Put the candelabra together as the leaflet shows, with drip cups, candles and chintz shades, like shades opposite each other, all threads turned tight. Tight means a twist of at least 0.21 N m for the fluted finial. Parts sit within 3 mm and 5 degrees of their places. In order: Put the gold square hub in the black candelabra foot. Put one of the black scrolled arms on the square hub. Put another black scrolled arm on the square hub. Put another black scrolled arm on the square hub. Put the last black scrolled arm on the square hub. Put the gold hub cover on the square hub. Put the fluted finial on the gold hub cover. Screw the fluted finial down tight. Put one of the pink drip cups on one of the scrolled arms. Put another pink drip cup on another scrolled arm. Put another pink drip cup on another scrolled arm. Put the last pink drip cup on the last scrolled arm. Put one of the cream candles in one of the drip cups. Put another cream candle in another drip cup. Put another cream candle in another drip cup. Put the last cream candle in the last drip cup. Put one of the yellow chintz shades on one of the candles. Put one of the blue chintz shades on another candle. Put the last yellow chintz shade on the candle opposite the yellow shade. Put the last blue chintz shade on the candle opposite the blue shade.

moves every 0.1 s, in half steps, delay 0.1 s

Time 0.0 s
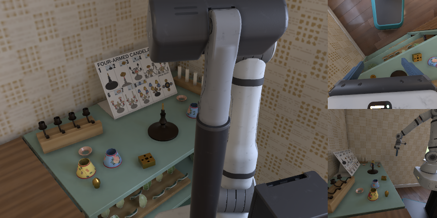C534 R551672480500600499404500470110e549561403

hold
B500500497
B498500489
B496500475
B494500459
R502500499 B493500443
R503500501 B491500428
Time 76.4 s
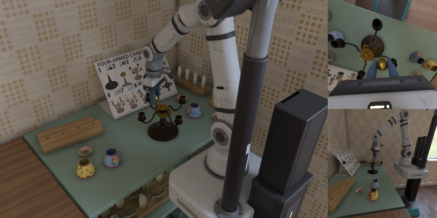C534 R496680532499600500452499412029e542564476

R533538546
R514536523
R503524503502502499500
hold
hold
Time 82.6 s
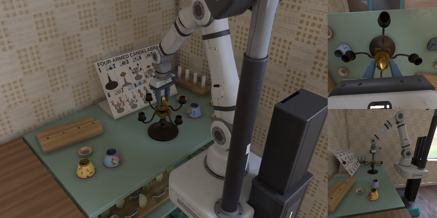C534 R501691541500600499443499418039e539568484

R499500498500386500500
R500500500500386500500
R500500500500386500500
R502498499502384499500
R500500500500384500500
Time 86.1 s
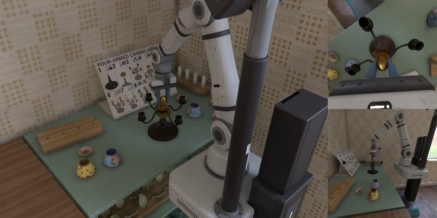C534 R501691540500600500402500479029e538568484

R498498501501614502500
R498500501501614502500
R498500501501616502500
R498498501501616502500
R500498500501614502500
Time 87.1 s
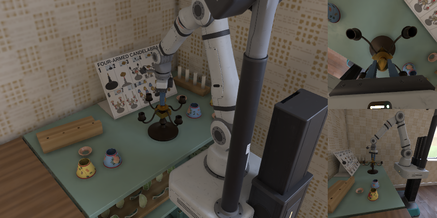C534 R501691540500600499520501598029e538568485

R500498500500606500500
R500498500500570500500
R500498500500532500500
hold
hold
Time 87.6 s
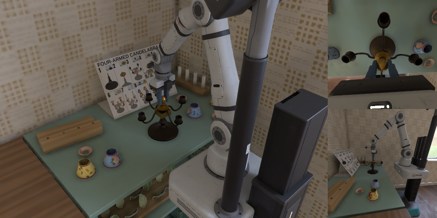C534 R501691540500600499573500569029e538568485

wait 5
R499496498500456500510
R499496498500412500500
R499496498500386500500
R500498500502384499500
R500500500500384500500
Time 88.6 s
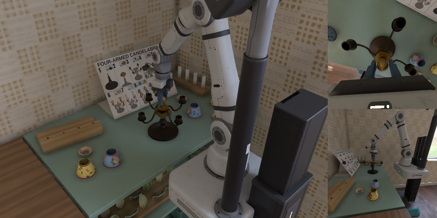C534 R501690540500600500523500597039e539567484

R500500500500386500500
R500500500500386500500
R502500499500386500500
R500500500500386500500
R500500500500386500500
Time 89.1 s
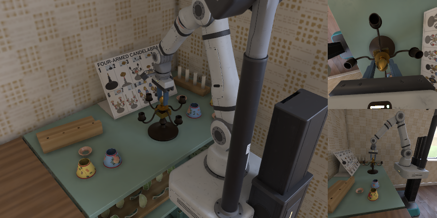C534 R501691540500600500439500579039e539567484

R500500500500386500500
R500500500500386500500
R500500500502384499500
R500500500502384499500
R502500499500386500500
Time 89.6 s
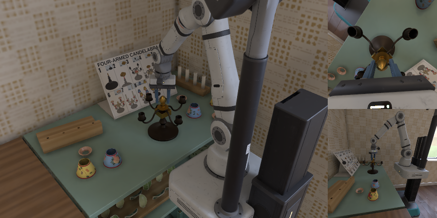C534 R501691540500600500401500483039e539567484

R500498500500386500500
R500500500500386500500
R500500500502386499500
R500500500501386497500
R500498500502384499500
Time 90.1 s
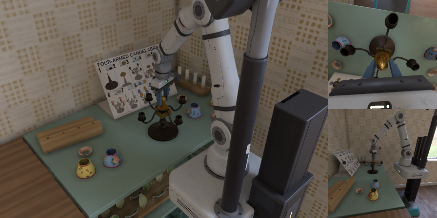C534 R501691540499600500451499413039e539567484

R500498500500384500500
R502500499500386500500
R500500500500386500500
R500500500500386500500
R500500500502386499500
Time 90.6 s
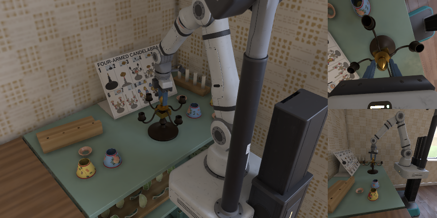C534 R501691540500600499555500416039e539567484

R500500500502386499500
R500500500500386500500
R500498500500386500500
R500500500500386500500
R500500500502392499500
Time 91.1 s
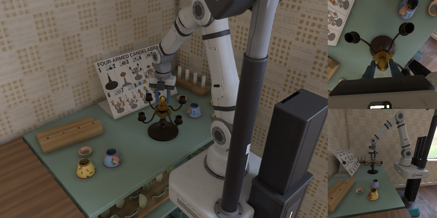C534 R501691540500600499600500499039e539567484

R500500500502428499500
R500500500500470500500
hold
hold
hold
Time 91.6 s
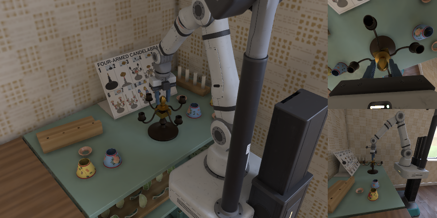C534 R501691540500600500592500540039e538567484

hold
R502498499500544500484
R500500500500588500500
R500500500500612500500
R500500500500614500500
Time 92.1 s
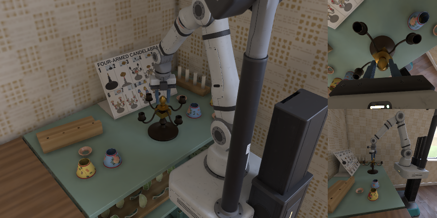C534 R501691540500600500600500493030e538567484

R500500500500614500500
R498500501500614500500
R500500500500614500500
R500500500500614500500
R500500500501616502500
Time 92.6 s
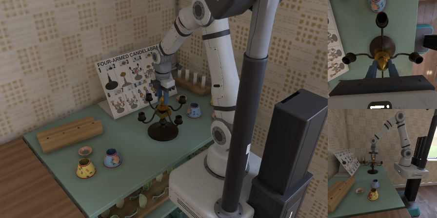C534 R501691540500600500550500413029e538567484

R500500500501616502500
R498500501500614500500
R500500500500614500500
R500500500501614502500
R498498501501616502500
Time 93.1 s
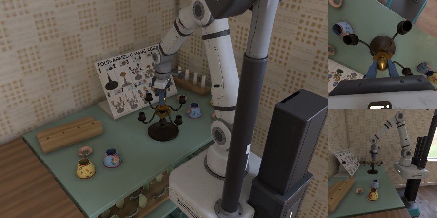C534 R501691540500600500455500411029e538568484

R498498501501614502500
R500500500501614502500
R498500501501614502500
R498500501501616502500
R498500501501616502500
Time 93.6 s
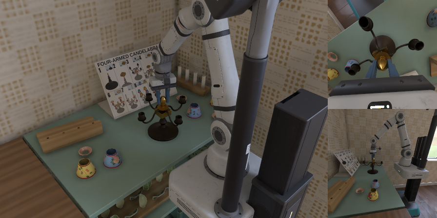C534 R501691540500600500401500489029e538568485

R498500501501614502500
R498500501501614502500
R498500501501614502500
R498500501501616502500
R498500501501616502500
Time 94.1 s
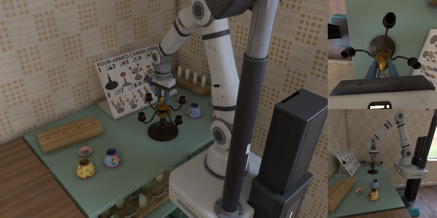C534 R501691540501600499428501570029e538568485

R498500501501614502500
R498500501501614502500
R498500501501614502500
R498500501501616502500
R498500501501616502500
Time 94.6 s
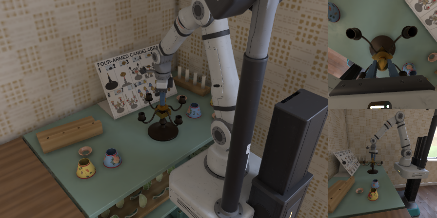C534 R501691540500600499529501596029e538568485

R498500501501608502500
R498500501503570501500
R498498501502530499500
hold
R498498501500500500500
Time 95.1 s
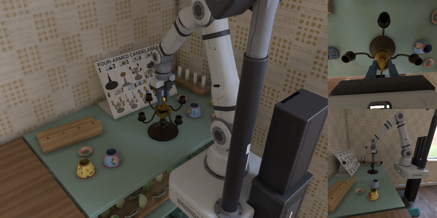C534 R501691540500600499572500569029e538568485

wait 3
R498498501500456500510
R498498501500412500500
R498498501500386500500
R499500498500382500500
R502500499500384500500
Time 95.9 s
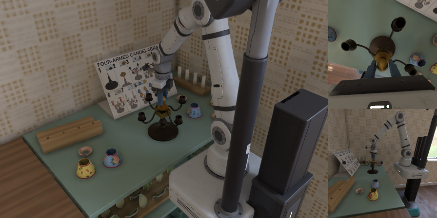C534 R501691541500600499524501597039e538568485

R502500499500386500500
R500500500500386500500
R500500500500384500500
R500500500500384500500
R500500500500386500500
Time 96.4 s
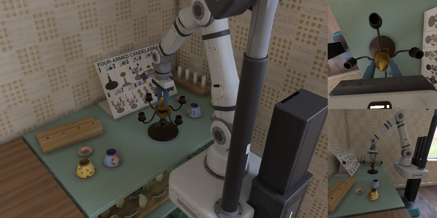C534 R501691540500600499439500579039e538568485

R500500500500386500500
R500500500500386500500
R500500500500386500500
R500500500502386499500
R500498500502386499500
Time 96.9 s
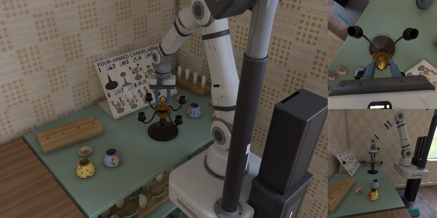C534 R501691540500600499401500483039e538568485

R500498500500384500500
R500500500500384500500
R500500500500386500500
R502500499500386500500
R502498499500386500500
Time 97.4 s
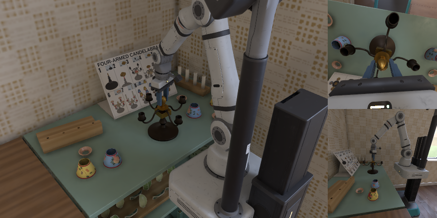C534 R501691540500600500451500413039e538568485

R500500500502386499500
R500500500502386499500
R499500498502386499500
R500500500500386500500
R500500500500384500500
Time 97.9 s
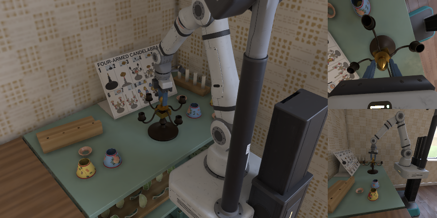C534 R501691540500600500554500416039e539567484

R500500500500384500500
R500500500502386499500
R500500500502386499500
R500498500500386500500
R500498500500392500500
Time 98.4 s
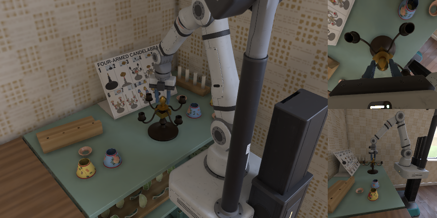C534 R501691540500600500599500490039e538568484

R500500500500430500500
R500500500500470500500
hold
hold
R502500499
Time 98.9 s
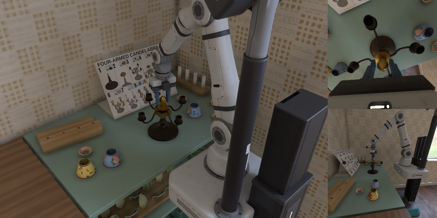C534 R501691540500600499592501540039e538568485

R502500499500524500484
R500500500500566500500
R500500500500600500500
R500500500500612500500
R500500500500614500500
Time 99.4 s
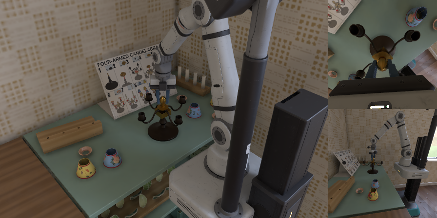C534 R501691540500600500600500493029e538568485

R499500498500616500500
R499500498500616500500
R497500499500614500500
R497500499500614500500
R497500499498614501500
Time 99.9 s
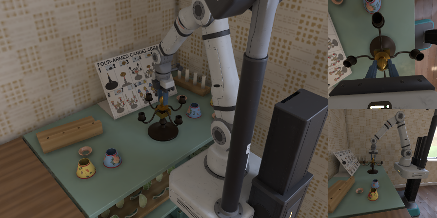C534 R501691540500600500550500413029e538568484

R497500499498616501500
R497500499499616503500
R498500501501614502500
R498500501501614502500
R498500501498614501500
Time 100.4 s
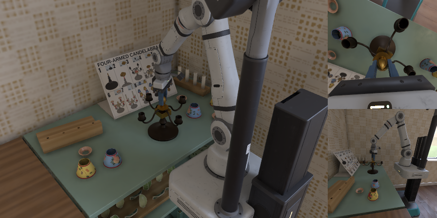C534 R501691540500600500446500416029e538568485

R498500501499616503500
R498500501501616502500
R498500501501616502500
R498500501501614502500
R498500501501614502500
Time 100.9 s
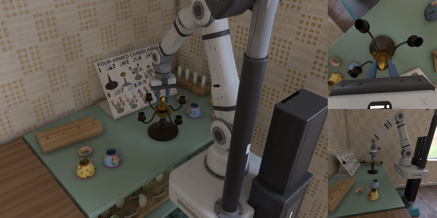C534 R501691540501600500400501499029e538568485

R498500501501614502500
R498500501501614502500
R498500501501616502500
R498500501501616502500
R498500501501614502500
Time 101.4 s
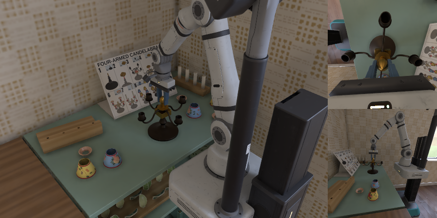C534 R501691540501600499444501583029e538568485

R500500500501614502500
R500500500501616502500
R500500500501616502500
R500500500501614502500
R500500500501614502500
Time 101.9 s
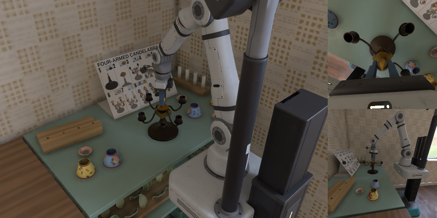C534 R501691540500600499539501592029e538568485

R500500500500592500500
R500500500500550500500
hold
hold
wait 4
R500502500
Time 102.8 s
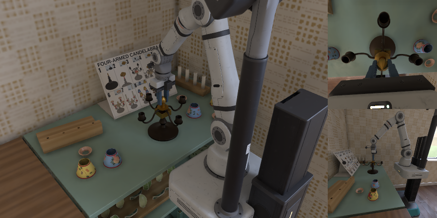C534 R501691540500600499573500569029e538568485

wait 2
R500502500500456500510
R500502500500412500500
R500502500502388499500
R500502500502386499500
R499500498500384500500
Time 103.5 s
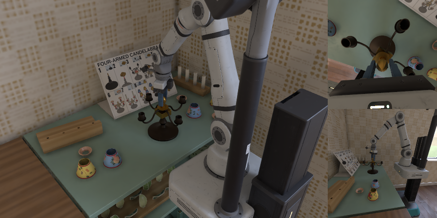C534 R501692540500600500524500597039e538568485

R500498500500384500500
R500500500500386500500
R500500500500386500500
R500500500500386500500
R500498500500386500500
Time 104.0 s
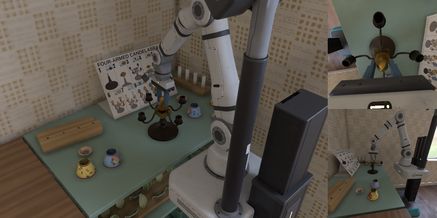C534 R501691540500600500425500566039e538568485

R500498500500386500500
R500500500500384500500
R500500500502384499500
R500500500502386499500
R500500500500386500500
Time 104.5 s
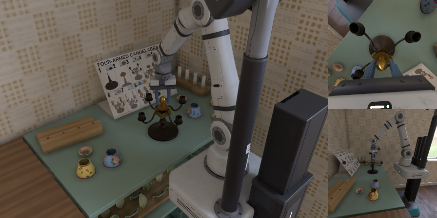C534 R501691540500600500401500483039e538568485

R500500500499386498500
R500500500500386500500
R500498500502386499500
R502500499500386500500
R500500500500386500500
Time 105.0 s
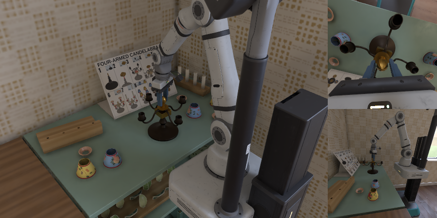C534 R501691540500600500459500409039e538568485

R500500500500386500500
R500498500502384499500
R500500500502384499500
R500500500500386500500
R500500500500386500500
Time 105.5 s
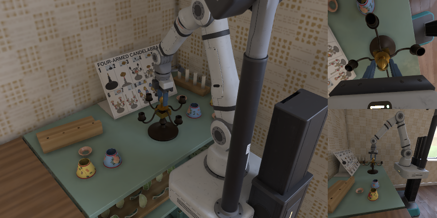C534 R501691540500600500554500416039e538568485

R500500500500386500500
R500500500502386499500
R500500500502386499500
R500498500500386500500
R502500499500392500500
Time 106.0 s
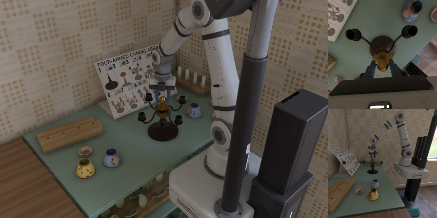C534 R501691540500600500600500508039e538568485

R500500500500428500500
hold
hold
hold
R500500500500544500484
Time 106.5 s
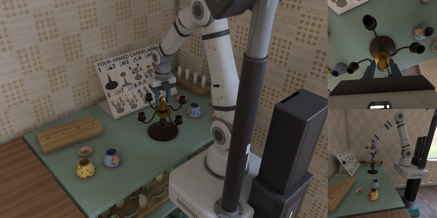C534 R501691540500600500592500539039e538568485

R500500500500588500500
R500500500500612500500
R502500499500614500500
R500500500500614500500
R498500501500614500500
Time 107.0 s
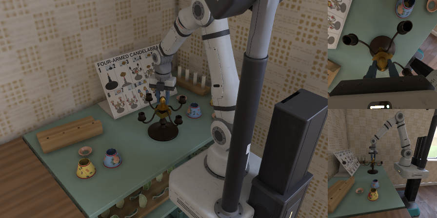C534 R501691540500600500593500464029e538568485

R498500501501614502500
R498500501501614502500
R498500501501616502500
R498500501501616502500
R498500501501614502500
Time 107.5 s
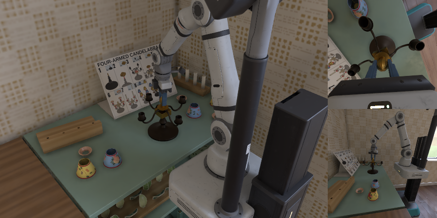C534 R501692540500600500511500401029e538568485

R498500501501614502500
R498500501501614502500
R498500501501614502500
R498500501501614502500
R498500501501616502500
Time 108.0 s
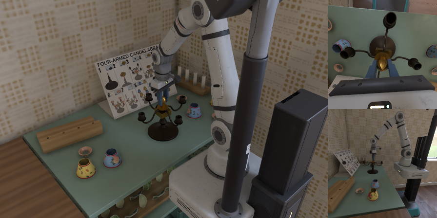C534 R501692540500600500431500428029e538568485

R498500501501616502500
R498500501501614502500
R498500501501614502500
R498500501501614502500
R498500501501614502500
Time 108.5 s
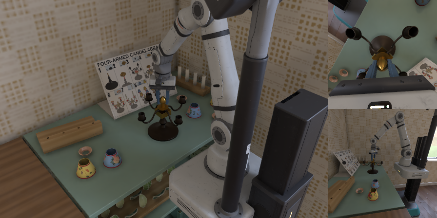C534 R501692540501600499402501518029e538568485

R498500501501614502500
R498500501501616502500
R498500501501616502500
R498500501501614502500
R498500501501614502500
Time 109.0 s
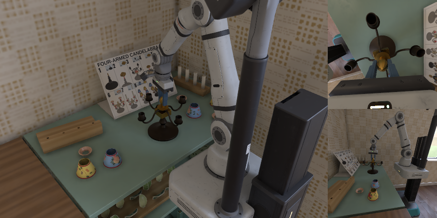C534 R501692540500600499461501592029e538568485

R498500501501614502500
R500500500501616502500
R500500500500614500500
R500500500500608500500
R500500500500570500500
